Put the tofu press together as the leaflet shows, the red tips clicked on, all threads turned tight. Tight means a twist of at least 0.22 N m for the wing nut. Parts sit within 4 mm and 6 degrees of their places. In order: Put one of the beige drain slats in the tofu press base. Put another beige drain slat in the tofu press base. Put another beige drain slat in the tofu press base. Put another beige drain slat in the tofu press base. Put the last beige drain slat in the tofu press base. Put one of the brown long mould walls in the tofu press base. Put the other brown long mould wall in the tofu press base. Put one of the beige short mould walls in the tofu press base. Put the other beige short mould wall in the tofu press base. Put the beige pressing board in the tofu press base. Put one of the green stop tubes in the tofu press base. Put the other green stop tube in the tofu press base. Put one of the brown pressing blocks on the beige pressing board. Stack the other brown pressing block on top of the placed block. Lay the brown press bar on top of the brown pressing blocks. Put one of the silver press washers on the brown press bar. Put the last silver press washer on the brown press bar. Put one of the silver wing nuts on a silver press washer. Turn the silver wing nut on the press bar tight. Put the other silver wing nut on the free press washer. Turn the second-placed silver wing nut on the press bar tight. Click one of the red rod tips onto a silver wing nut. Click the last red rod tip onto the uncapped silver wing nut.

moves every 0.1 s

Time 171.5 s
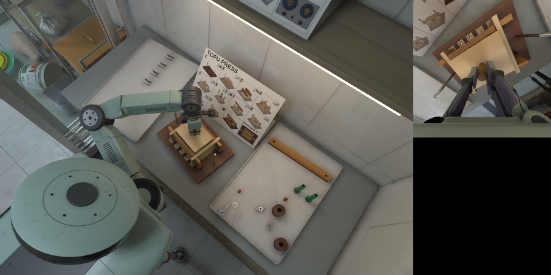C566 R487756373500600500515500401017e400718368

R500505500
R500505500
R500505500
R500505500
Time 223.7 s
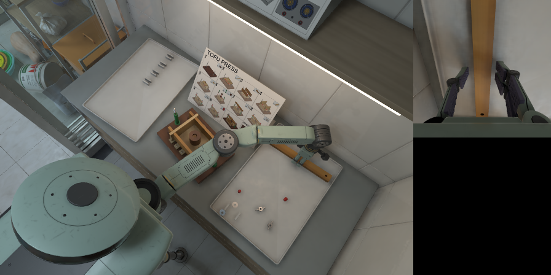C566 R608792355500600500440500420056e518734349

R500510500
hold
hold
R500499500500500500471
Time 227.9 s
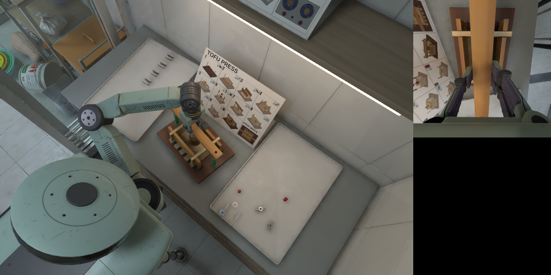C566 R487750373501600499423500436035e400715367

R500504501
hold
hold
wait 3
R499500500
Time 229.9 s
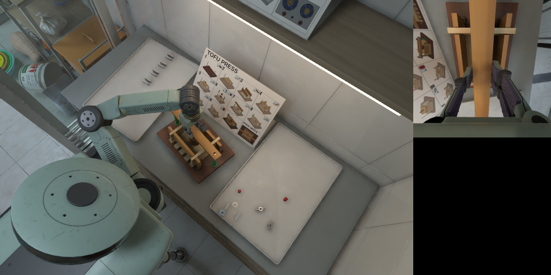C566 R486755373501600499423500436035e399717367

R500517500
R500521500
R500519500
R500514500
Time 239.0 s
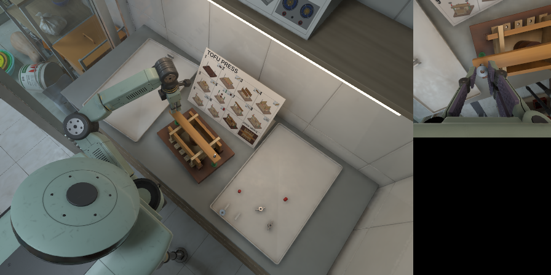C566 R465752400500600500546500411024e388715358

R499505500
R499505500
R500505500
R500506500
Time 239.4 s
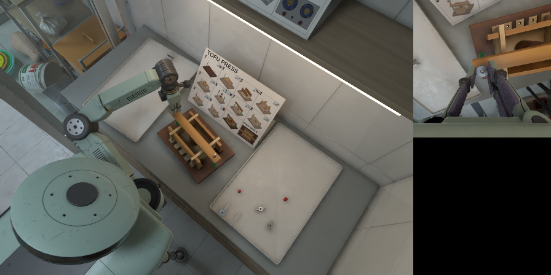C566 R465755400500600500546500411024e388716358

R500505500
R500505500
R500505500
R500505501
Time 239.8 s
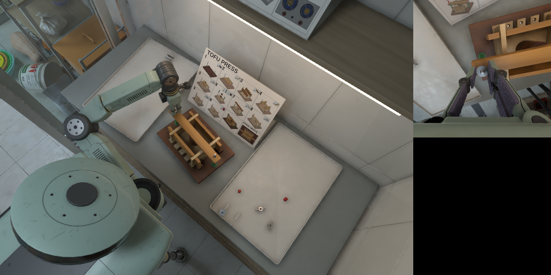C566 R465757400500600500546500411024e387717358

R500505500
R500505500
R500505500
R500506500
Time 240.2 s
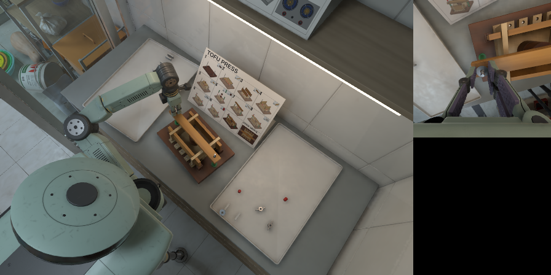C566 R465759400500600500546500411024e387718358

R500506500
R500505500
R500503500
hold
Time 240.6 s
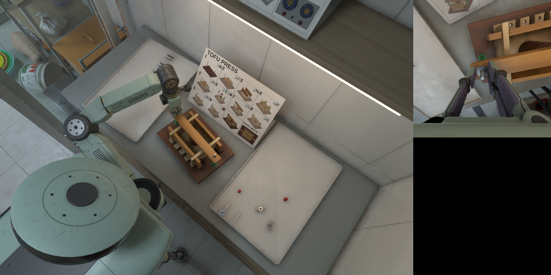C566 R465761400500600500546500411024e387719358

R500501500
hold
hold
R500501500500500500510
R500501500500500500508
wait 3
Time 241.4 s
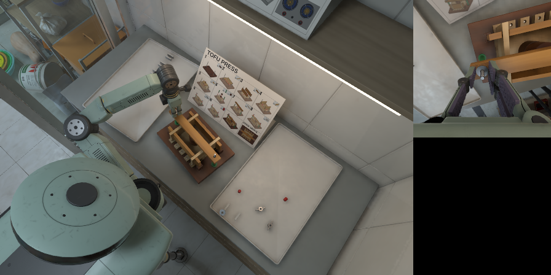C566 R465761400500600500546500411029e387719358

hold
hold
hold
R500496500
R500486500
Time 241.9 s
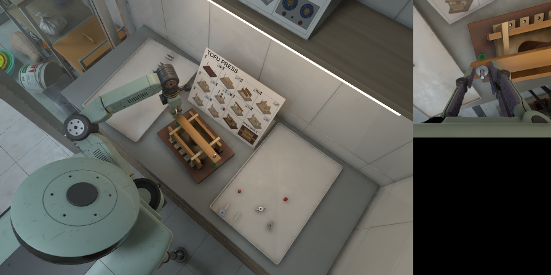C566 R465760400500600500546500411032e387719358

R502472497500499500503
R505460491
R512468477500497500500
R521490459500494500500
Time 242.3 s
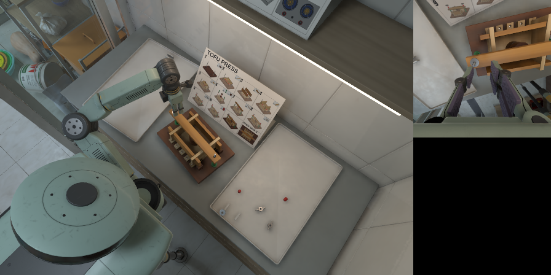C566 R468747393500600500549500413035e389712357

R527508447500492500500e503493498
R529514444500492500500e506504507
R529515444499492499500e511502510
R529515444499492499500e514493508
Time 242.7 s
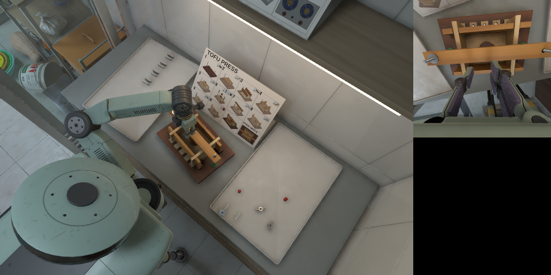C566 R481753369500600501559501419035e392710358

R529515442499492500500e522496515
R528515444499492500500e529502522
R529515444498492499500e538506527
R529515444499492499500e547506529
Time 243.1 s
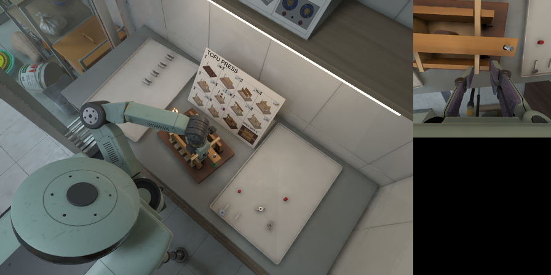C566 R492758348500600501567501426035e404709366

R530515442499492499500e558506529
R530515443499492500500e567506526
R529515443499492500500e575506521
R529515443499492499500e582511515
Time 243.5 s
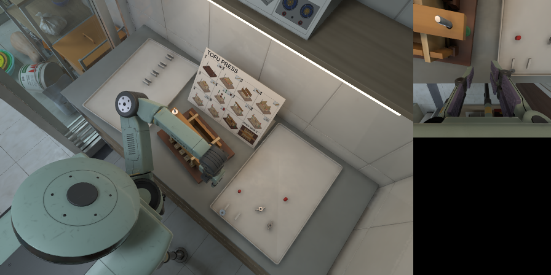C566 R506765320500600501576501436035e433710377

R528517445499492499500e585514508
R528521445499492499500e583510497
R524528454499494499500e571515493
R516537468499496500500e551519494
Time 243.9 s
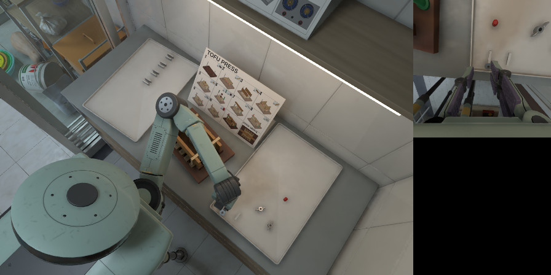C566 R517776299500600501583501444035e468715377

R509539481499497500500e531516496
R504531491
R502518497
R500508500499500499500
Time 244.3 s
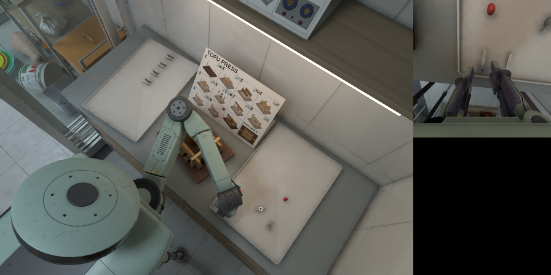C566 R519787296500600501584501446035e478720375

hold
hold
hold
hold
R501506500500503500500
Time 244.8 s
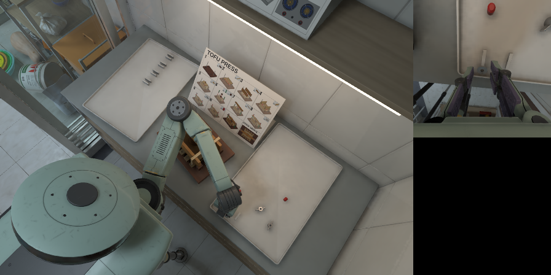C566 R519787296500600500584500446035e477720376

R501511500500505500500
R500514499
R500512500500501500500
R500509500
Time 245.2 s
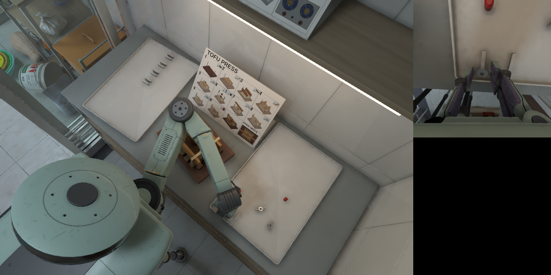C566 R519792296500600500581500442035e478723376

R500507500
hold
hold
R500500500500500500486
